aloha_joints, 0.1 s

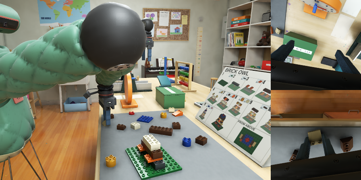R joints 112 39 -112 134 -83 73 -97, 522 -73 27, 0 0 -100, -14 99 0, 30. L joints 117 43 -99 89 -71 100 -134, 824 253 294, 0 0 -100, 0 100 0, 110. Torso joints 457. Camera 446 -894 358, 25 94 -22, 97 -26 -1
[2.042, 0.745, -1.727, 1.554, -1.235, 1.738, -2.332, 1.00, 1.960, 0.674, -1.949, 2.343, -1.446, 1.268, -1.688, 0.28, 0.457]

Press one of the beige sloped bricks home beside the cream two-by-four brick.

[2.042, 0.746, -1.728, 1.554, -1.235, 1.737, -2.332, 1.00, 1.969, 0.677, -1.939, 2.343, -1.429, 1.277, -1.693, 0.00, 0.457]
